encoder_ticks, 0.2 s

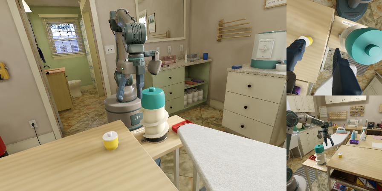R joints 27 17 94 -3 69 -11, 492 -246 272, -2 -4 -100, 25 97 -4, 76. Torso joints 70. Camera 947 -611 481, -71 62 -34, 68 73 -9
2353,2244,3121,2018,2828,1920,76,70

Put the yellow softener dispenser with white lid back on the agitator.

2401,2297,3098,2001,2787,1881,76,70
